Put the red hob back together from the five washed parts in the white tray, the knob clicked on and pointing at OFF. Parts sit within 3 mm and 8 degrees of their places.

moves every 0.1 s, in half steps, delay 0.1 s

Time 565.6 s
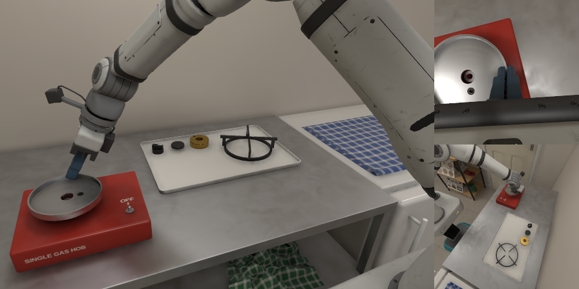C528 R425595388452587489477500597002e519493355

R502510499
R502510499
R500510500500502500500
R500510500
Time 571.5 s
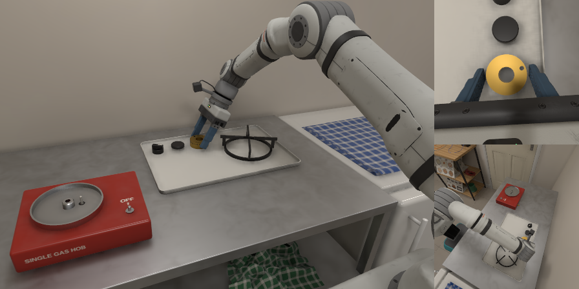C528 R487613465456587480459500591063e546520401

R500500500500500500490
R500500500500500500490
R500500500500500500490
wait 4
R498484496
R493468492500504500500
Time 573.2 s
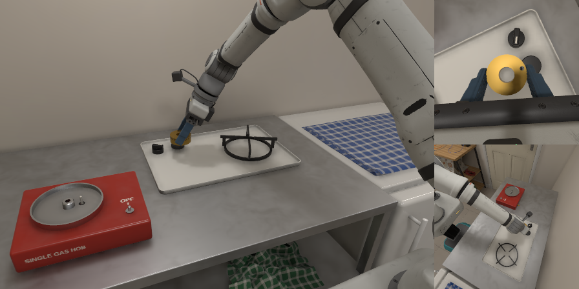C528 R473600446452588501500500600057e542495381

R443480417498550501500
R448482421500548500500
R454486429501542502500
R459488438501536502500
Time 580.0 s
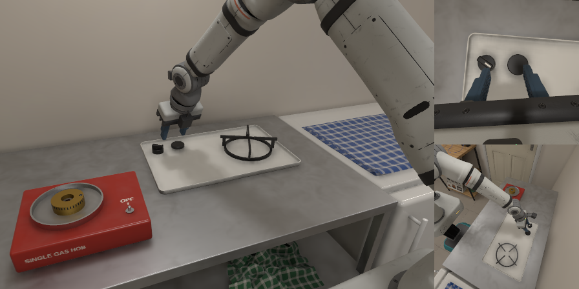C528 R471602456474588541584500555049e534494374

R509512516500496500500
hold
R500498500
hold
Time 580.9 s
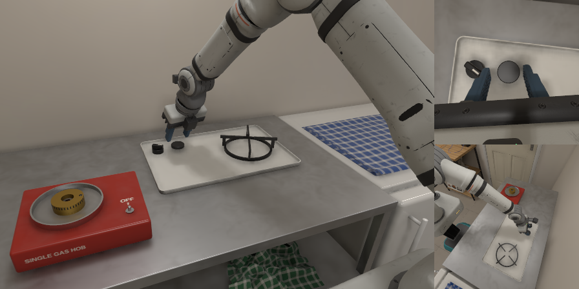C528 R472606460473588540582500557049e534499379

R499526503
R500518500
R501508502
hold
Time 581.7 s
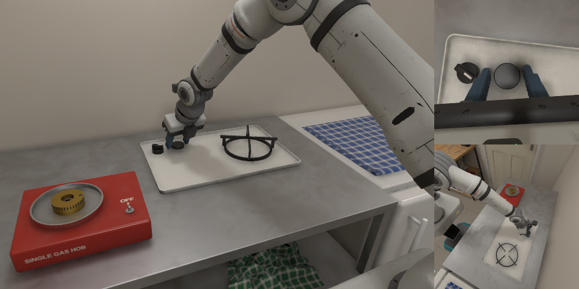C528 R472613461473587540582499557048e532503381

R500498500500500500460
R500498500500500500490
R500498500500500500490
R502500499500500500490
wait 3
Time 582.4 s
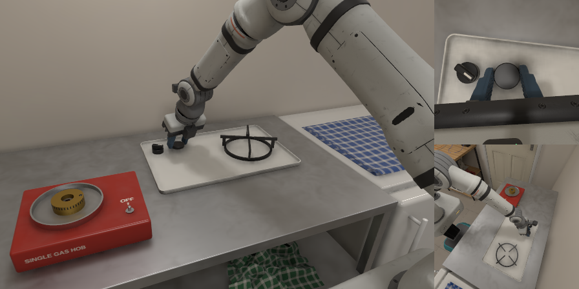C528 R472613461473587540582499557039e532503381

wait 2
R498484496
R494468489
R485452472500496500500
R476450452500494500500
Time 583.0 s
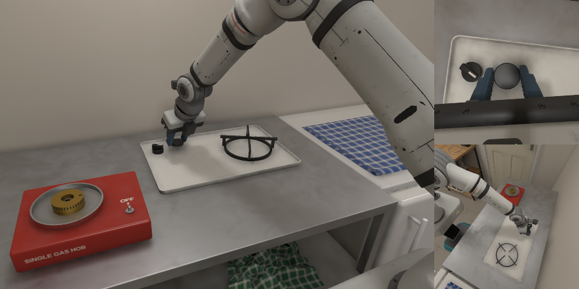C528 R471609460473587540582499557039e532501380

R463454429500492500500
R455462413500490500500
R450470404500488500500
R450474400500488500500
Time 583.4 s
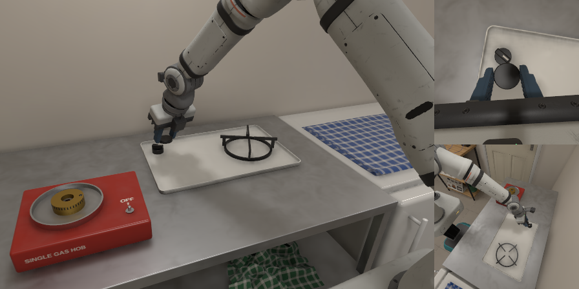C528 R463600445471587539579499562039e532493371

R449476398498488501500
R448478396498488501500
R447480399500488500500
R447480399501488502500
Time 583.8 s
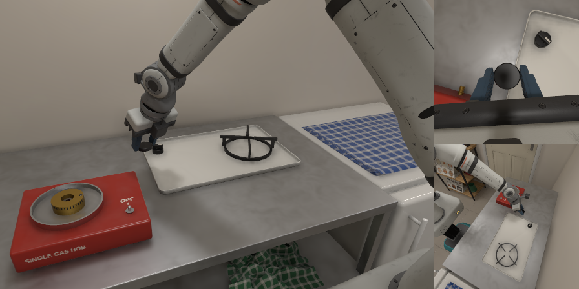C528 R453596425467587536574499568039e530487360

R448482396500488500500
R448484396498488501500
R448486396498488501500
R449488398500488500500
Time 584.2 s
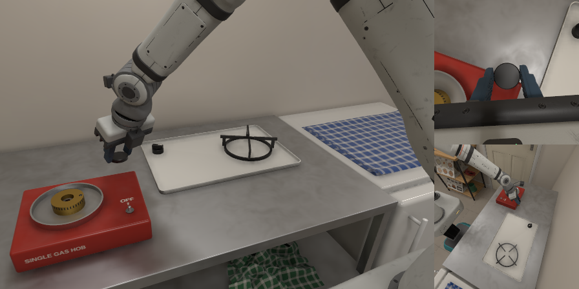C528 R443592405464587534568499574039e527484350

R449488398500488500500
R449492398500488500500
R454498407498488501500
R460506419500490500500
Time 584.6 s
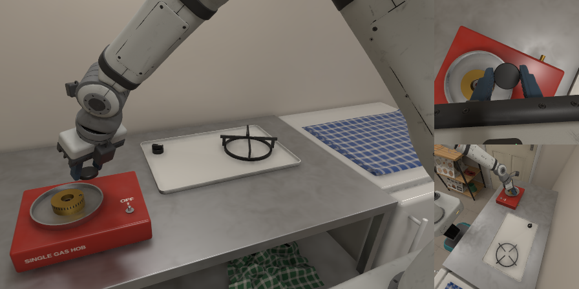C528 R433590384462587531562499579039e524483341

R471510443
R483512464501496502500
R492506486
R500502496498498501500
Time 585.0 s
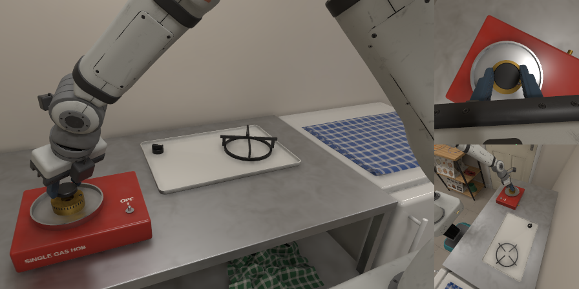C528 R428592374460587530558499581039e521484336

R500500500
hold
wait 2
R502502499
R502506499
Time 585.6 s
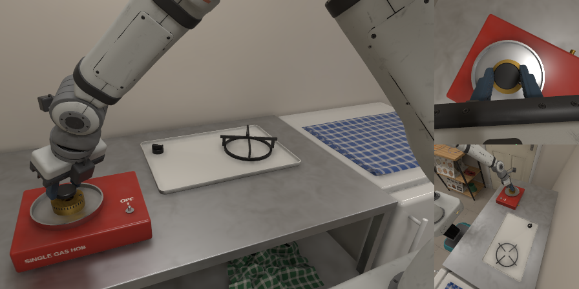C528 R427593374460587529558500581039e521484336

R502508499
R502506499
R502506499
R502508499
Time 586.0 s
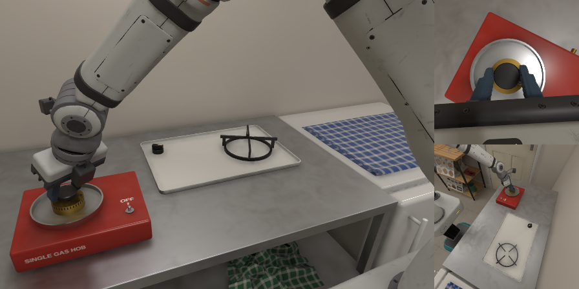C528 R428594374460587529558500581039e520485336

R500510500
hold
R500504500
hold
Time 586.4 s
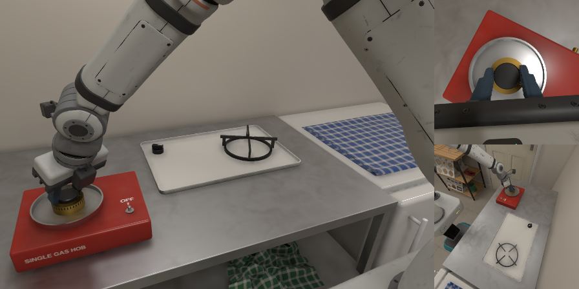C528 R428595374460587529558500581039e520485336

hold
R500500500
hold
hold
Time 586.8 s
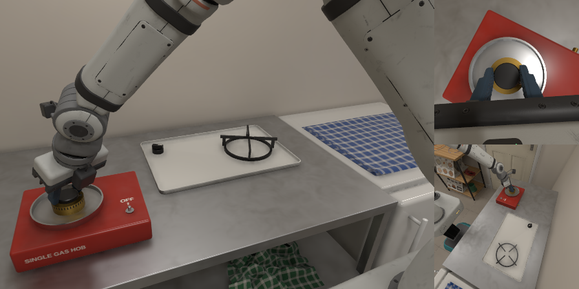C528 R428595374460587529558500582039e520485336

hold
R500500500500500500518
hold
hold
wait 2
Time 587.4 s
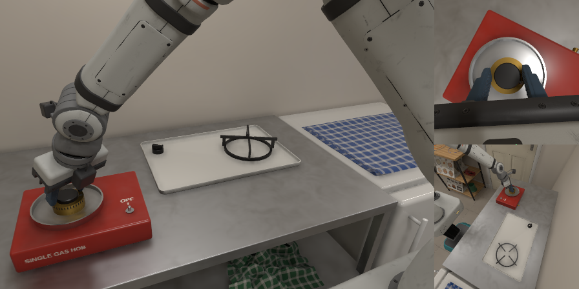C528 R428595374460587529558500581051e520485336

hold
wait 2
R502488504500502500500
R503474510500506500500
R510464526500514500500
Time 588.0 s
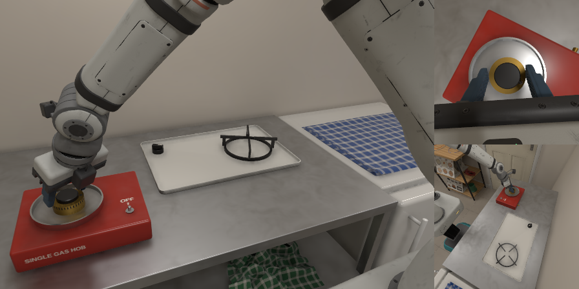C528 R428595374460587529558500581057e520485336

R517466548499524498493
R527478574499536498500
R533490594499546498500
R539504604497552499500
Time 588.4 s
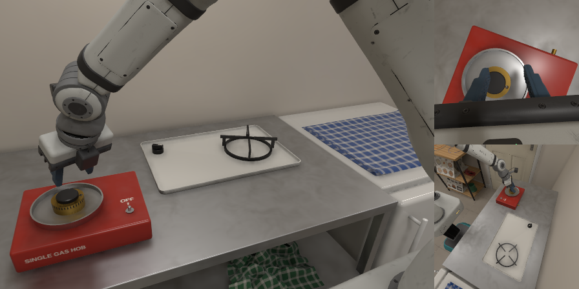C528 R431588383465587535570500571050e523483338

R541508608497554499500
R542514607499554498500
R542514607499554498500
R541518605497554499500
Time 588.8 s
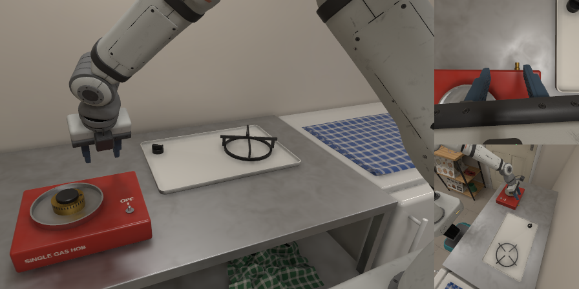C528 R439590404480588543591500542050e521487346

R541520605497554499500
R540522603499554498500
R540522603500552500500
R541524601498552501500
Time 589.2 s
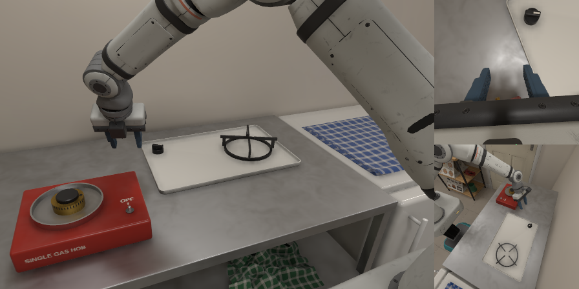C528 R447594425498589545600500505050e517496356

R541526596498550501500
R535530586498546501500
R530532575500540500500
R523530554500528500500
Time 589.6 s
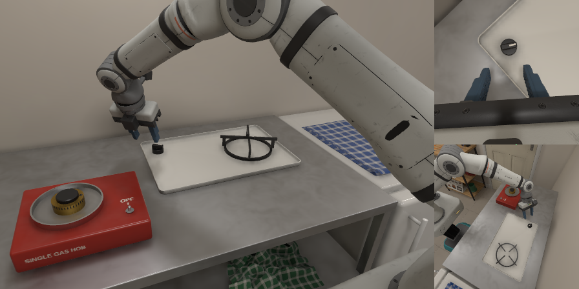C528 R455599444513590542596500471050e515508368

R515524535500518500500
R506512515
hold
hold
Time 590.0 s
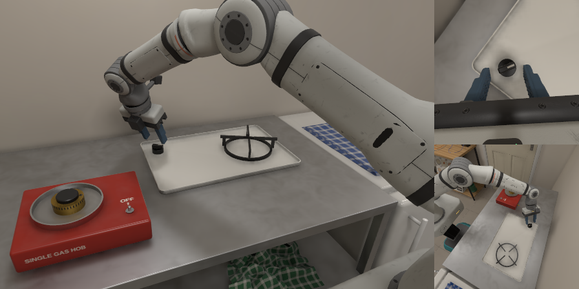C528 R458604452519590539590500457050e513516374

hold
R500500500
R502508504
R505520509
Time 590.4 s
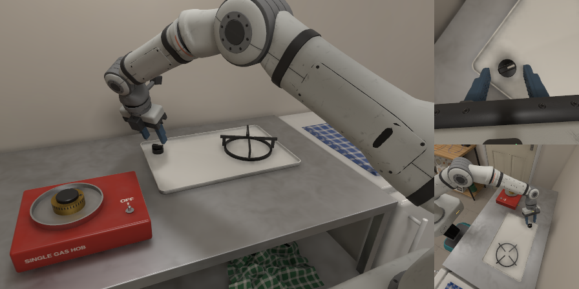C528 R458604452519590540590500457050e513516374

R507532512
R506538511
R504534507
R502526504
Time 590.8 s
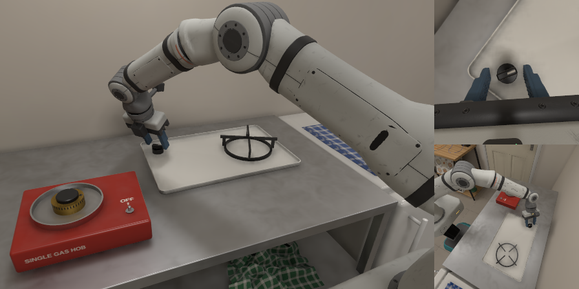C528 R459609454519590540590500457050e513520376

R501514502
R500506500
hold
hold
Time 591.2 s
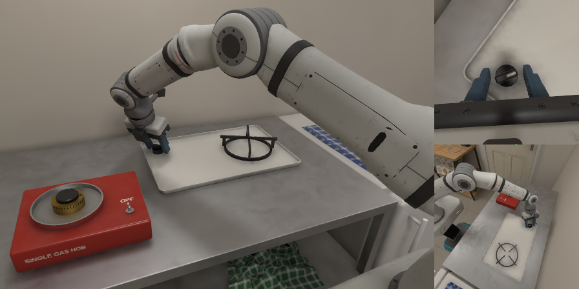C528 R459613454519590540590500457050e512522377

R499500498500502500460
R499500498500502500460
R500500500500500500460
R500498500500500500460
R502498499500500500465
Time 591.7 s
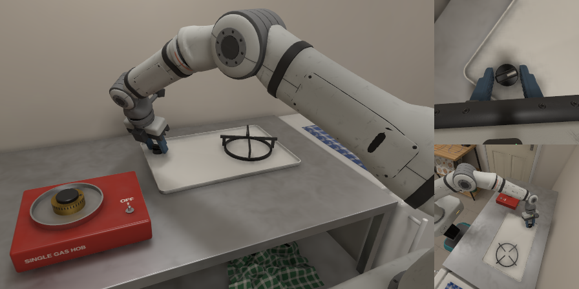C528 R459613454519590540590500457035e512522377

hold
hold
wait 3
R501484497500498500500
R500468491500494500500
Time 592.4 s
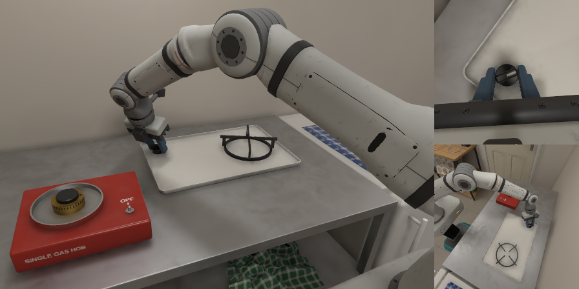C528 R459613454519590539590500457034e512522376

R499452478501482502500
R499452462500470500500
R499458444500458500500
R496468429500450500500
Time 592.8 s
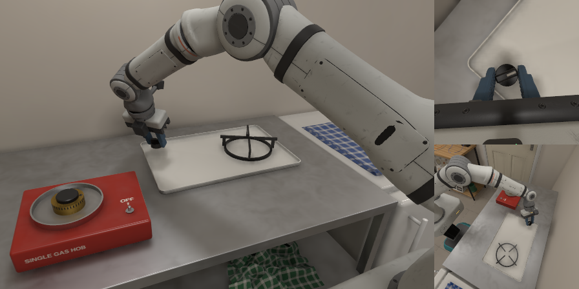C528 R459606450514590542594500467034e515512373

R496474422500444500500
R497476420500442500500
R497478420500442500500
R496482418499442498500
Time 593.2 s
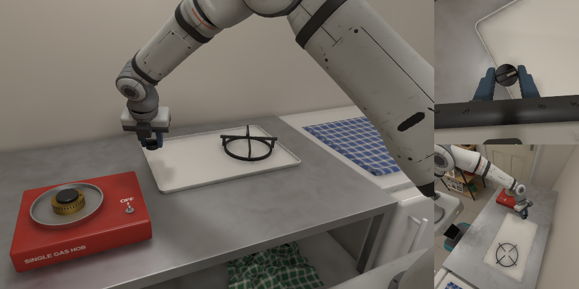C528 R459600436498590545600500504034e521496363

R497482420499442498500
R497484420498442501500
R497484420498442501500
R498486417500442500500
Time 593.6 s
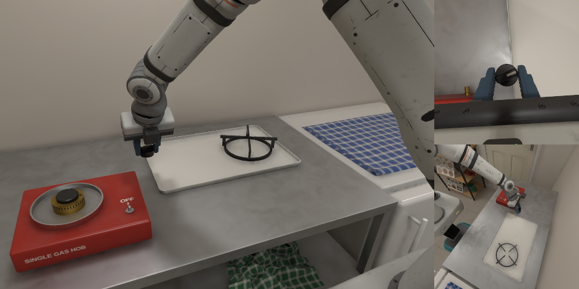C528 R458597420481590540590500543034e528486355

R497488420500442500500
R499488423500444500500
R499490428500448500500
R499492428499450498500
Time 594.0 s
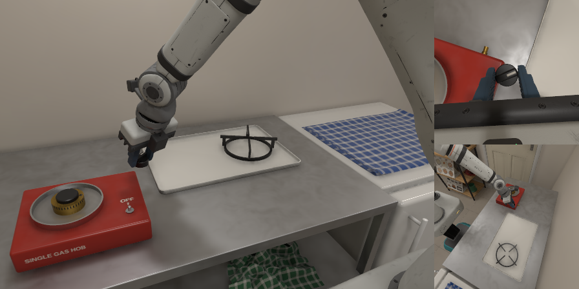C528 R457594404467590530567500575034e534479349

R500494429499450498500
R500494429500450500500
R501494427500448500500
R501496422500446500500
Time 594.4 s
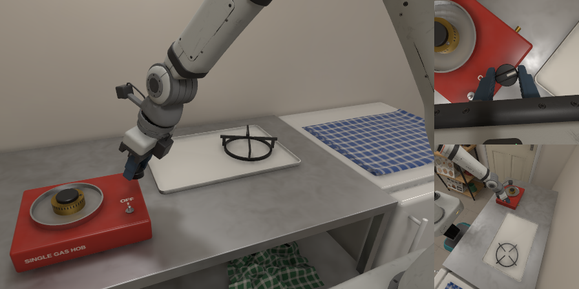C528 R458593391460590518542500591034e538475345

R501502427499448498500
R502506433499454498500
R501510452500466500500
R502512470500478500500
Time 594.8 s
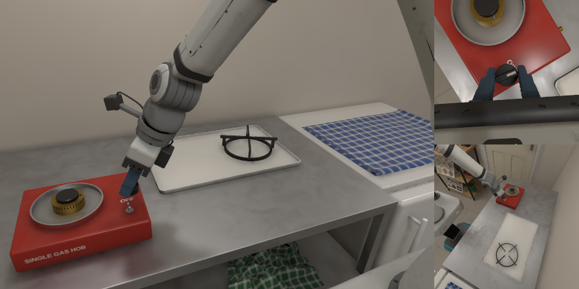C528 R458593375456590501504500600034e539474342

R502510487
R500504496500496500500
hold
hold
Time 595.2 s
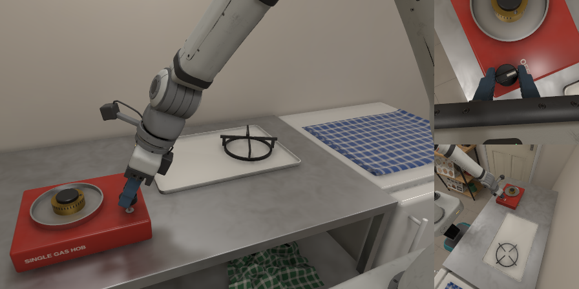C528 R458595371456590497494500600034e539474341

hold
R500502500
R502506499
R502510499
R501510497498500501500
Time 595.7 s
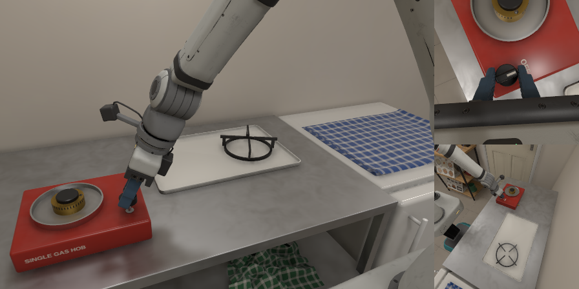C528 R458595370456590497494500600034e538474342

R501510497
R502512499
R502512499
R500512500
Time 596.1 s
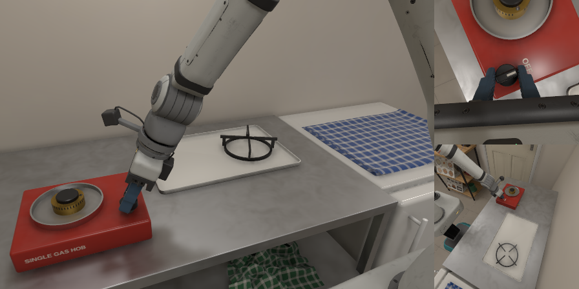C528 R458597370456590496494501600034e537475342

R500510500
R500510500
R500510500
R502512499
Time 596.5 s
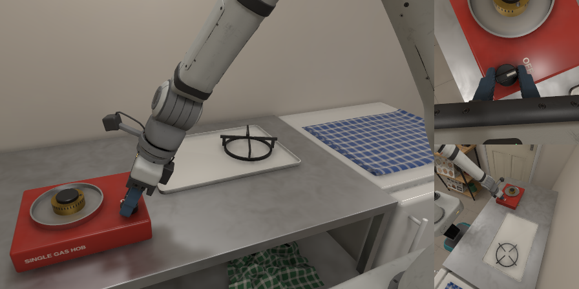C528 R458600370456590496494501600034e536476343

R500516500
R500522500
R498500501500500500500
R500500500
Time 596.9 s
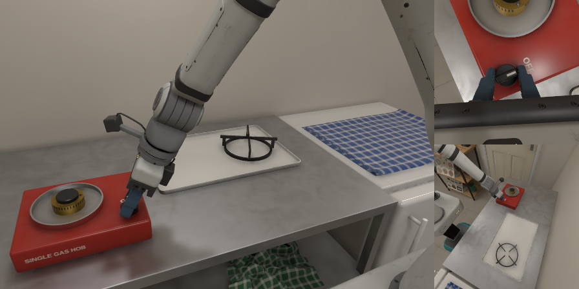C528 R458600370455589497494501600034e536476343

hold
hold
hold
hold
R500498500
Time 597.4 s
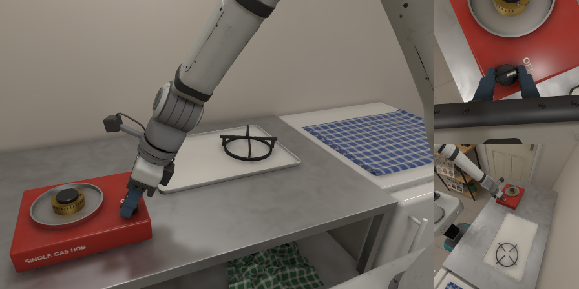C528 R458600370455589497494501600034e536476343

R500494500
hold
hold
R500498500500500500517
R500500500
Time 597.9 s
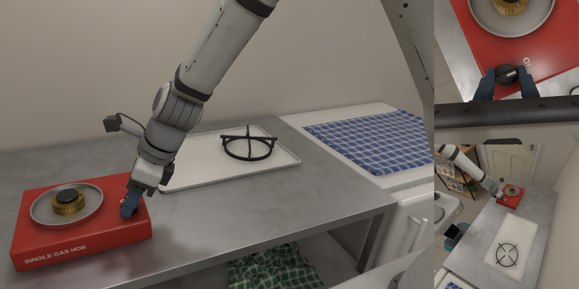C528 R458600370455589497494501600034e536476343

hold
hold
hold
hold
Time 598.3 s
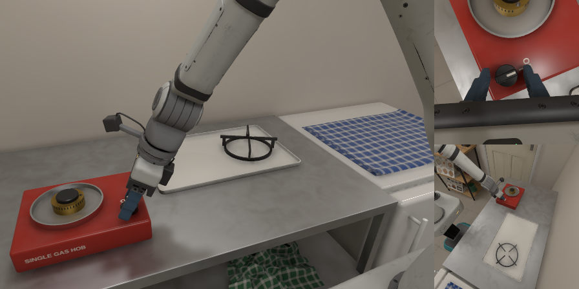C528 R458600370455589497494501600051e536476343

R503484501
R504468503
R512454514501508497500
R523454529500516496500
R539462551500530496500
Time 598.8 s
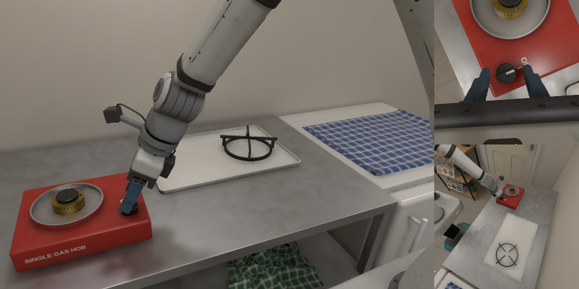C528 R459595371456590497495501600051e539474342

R554474571500540496474
R566488583500548496500
R569494588500550496500
R570500591501552497500
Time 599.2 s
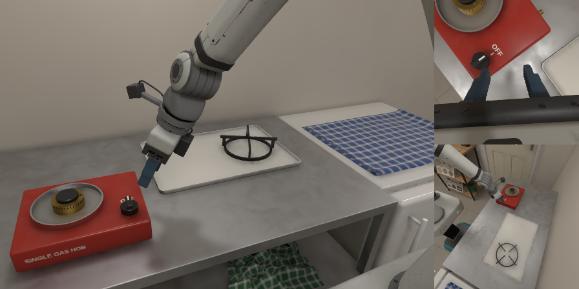C528 R469589384459591508520501598049e547470342

R570502591499552498500
R572504590500552500500
R574504589500552500500
R574506589502552499500
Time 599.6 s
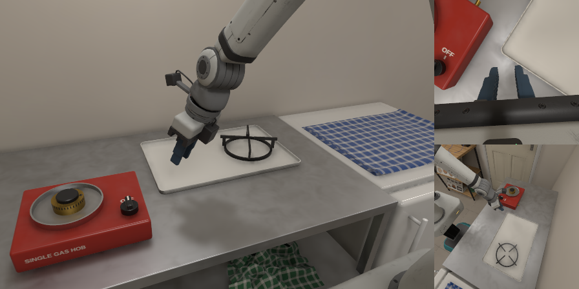C528 R483589402465592521553501585025e551470345

R574508589502554499500
R573510592503554501500
R575510591503552501500
R574510589503552501500
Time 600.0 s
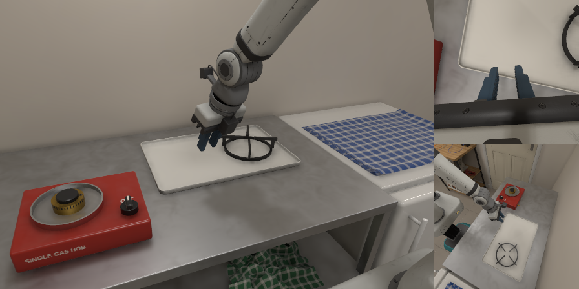C528 R497591419475591532580501560025e554471351

R574512589505552502500
R574514589507552501500
R574516589507552501500
R569520581507548501500
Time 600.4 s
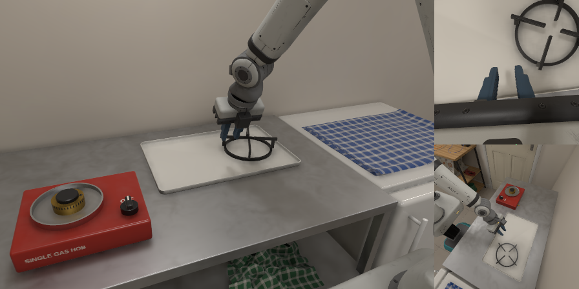C528 R512593437487590542596500529025e555474359

R561522569507542501500
R543522549506530499500
R527520533504520500500
R513510516
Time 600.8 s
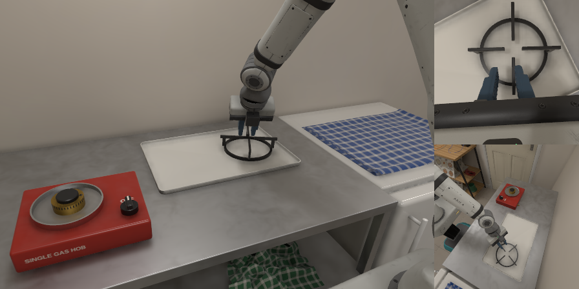C528 R524597451500588547600500500025e555478367

R505504504502504499500
hold
hold
hold
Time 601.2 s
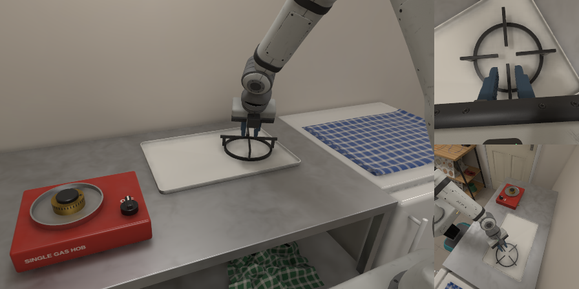C528 R525598453502587549600500496025e554480369

R503510505
R504522511500498500500
R505532513
R503532510
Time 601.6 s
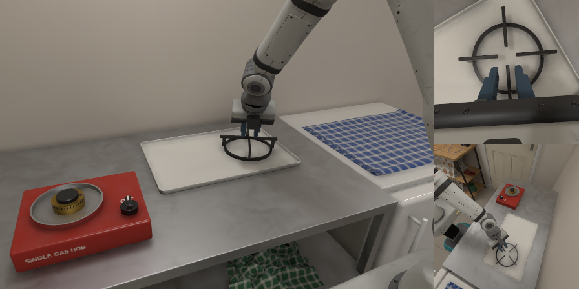C528 R526600454502587549600500496025e554481370

R502524504
R500518500
R500510500
hold
